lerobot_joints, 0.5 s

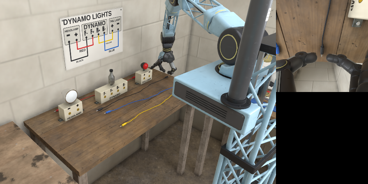R joints 18 72 -16 72 17 34 -44, 779 -390 898, 2 -11 -99, 99 13 1, 21, tips 0 -24 158, 30 121 160, 0 21 160, -30 122 159. Torso joints 754. Base. Camera -367 866 1692, 66 -57 -50, -64 -77 3
{"j1.pos": 17.6, "j2.pos": 72.2, "j3.pos": -15.8, "j4.pos": 72.1, "j5.pos": 17.4, "j6.pos": 33.8, "j7.pos": -43.7, "grip.pos": 14, "thumb_x.pos": 0.0, "thumb_y.pos": -24.1, "thumb_z.pos": 157.5, "index_x.pos": 30.3, "index_y.pos": 121.1, "index_z.pos": 160.3, "middle_x.pos": 0.0, "middle_y.pos": 20.6, "middle_z.pos": 159.8, "ring_x.pos": -30.3, "ring_y.pos": 122.1, "ring_z.pos": 159.3, "t1.pos": 753.5, "forward.pos": 0.0, "left.pos": 0.0, "turn_left.pos": 0.0}

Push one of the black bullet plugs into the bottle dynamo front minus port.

{"j1.pos": 17.8, "j2.pos": 74.8, "j3.pos": -15.8, "j4.pos": 70.2, "j5.pos": 17.8, "j6.pos": 33.3, "j7.pos": -42.2, "grip.pos": 14, "thumb_x.pos": 0.0, "thumb_y.pos": -24.0, "thumb_z.pos": 157.0, "index_x.pos": 30.3, "index_y.pos": 124.1, "index_z.pos": 157.2, "middle_x.pos": 0.0, "middle_y.pos": 21.2, "middle_z.pos": 160.0, "ring_x.pos": -30.3, "ring_y.pos": 125.4, "ring_z.pos": 156.0, "t1.pos": 753.5, "forward.pos": 0.2, "left.pos": 0.0, "turn_left.pos": 0.0}
